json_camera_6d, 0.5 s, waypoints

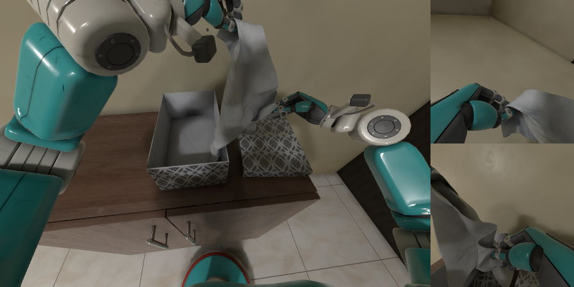R 125 -72 301, -97 19 17, -8 -86 51, 0, tips 10 29 83, 15 34 83, 3 30 84, -8 28 80, -17 30 72. L 26 -166 196, 58 -5 81, -37 87 32, 0, tips 11 -26 83, 13 -38 82, 2 -33 85, -8 -28 80, -18 -30 72. Head -6 50. Camera 377, 0 -64 -76
{"right": {"position": [0.125, -0.072, 0.301], "rotation": [-0.246, -0.477, -0.844, -0.077, -0.858, 0.507], "gripper": 0.000, "thumb": [0.010, 0.029, 0.083], "index": [0.015, 0.034, 0.083], "middle": [0.003, 0.030, 0.084], "ring": [-0.008, 0.028, 0.080], "little": [-0.017, 0.030, 0.072]}, "left": {"position": [0.026, -0.166, 0.196], "rotation": [0.725, 0.485, -0.489, -0.370, 0.873, 0.316], "gripper": 0.000, "thumb": [0.011, -0.026, 0.083], "index": [0.013, -0.038, 0.082], "middle": [0.002, -0.033, 0.085], "ring": [-0.008, -0.028, 0.080], "little": [-0.018, -0.030, 0.072]}, "head": [-0.110, 0.866]}

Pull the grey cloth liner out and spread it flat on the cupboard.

{"right": {"position": [0.096, -0.119, 0.247], "rotation": [-0.481, -0.208, -0.851, -0.157, -0.935, 0.318], "gripper": 0.000, "thumb": [0.012, 0.050, 0.073], "index": [0.012, 0.021, 0.077], "middle": [0.003, 0.023, 0.080], "ring": [-0.008, 0.029, 0.080], "little": [-0.017, 0.031, 0.072]}, "left": {"position": [-0.052, -0.145, 0.207], "rotation": [0.783, 0.380, -0.492, -0.343, 0.924, 0.168], "gripper": 0.000, "thumb": [0.012, -0.045, 0.075], "index": [0.014, -0.031, 0.079], "middle": [0.003, -0.024, 0.080], "ring": [-0.008, -0.028, 0.080], "little": [-0.018, -0.030, 0.073]}, "head": [-0.110, 0.866]}
